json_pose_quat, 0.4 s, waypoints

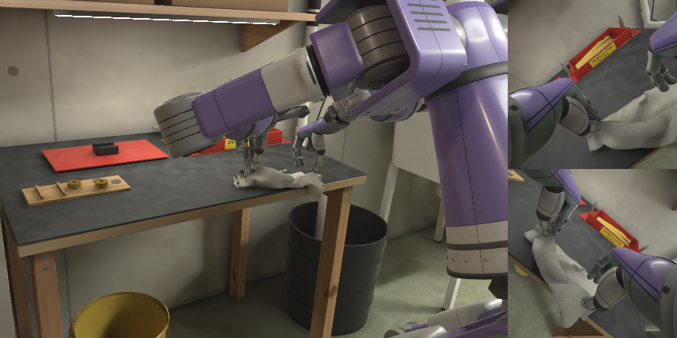R 459 -44 43, 1 0 -100, 99 14 1, 35, tips 15 22 125, 24 72 126, 7 72 125, -10 40 66. L 508 101 49, 5 0 -100, -100 8 -5, 0, tips 15 -34 125, 22 -46 124, 7 -47 125, -10 -43 56. Base. Camera -403 722 433, 77 -54 -34, -55 -83 7
{"right": {"position": [0.459, -0.044, 0.043], "rotation": [0.004, 0.656, 0.755, 0.004], "gripper": 0.035, "thumb": [0.015, 0.022, 0.125], "index": [0.024, 0.072, 0.126], "middle": [0.007, 0.072, 0.125], "ring": [-0.010, 0.040, 0.066]}, "left": {"position": [0.508, 0.101, 0.049], "rotation": [0.016, -0.677, 0.736, -0.018], "gripper": 0.000, "thumb": [0.015, -0.034, 0.125], "index": [0.022, -0.046, 0.124], "middle": [0.007, -0.047, 0.125], "ring": [-0.010, -0.043, 0.056]}, "base": [0.000, 0.000, 0.000]}

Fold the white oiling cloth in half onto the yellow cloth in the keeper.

{"right": {"position": [0.478, -0.052, 0.063], "rotation": [0.022, 0.656, 0.754, 0.024], "thumb": [0.015, 0.021, 0.125], "middle": [0.007, 0.073, 0.125]}, "left": {"thumb": [0.017, -0.058, 0.116], "index": [0.020, -0.037, 0.120], "middle": [0.005, -0.037, 0.119], "ring": [-0.010, -0.042, 0.056]}}
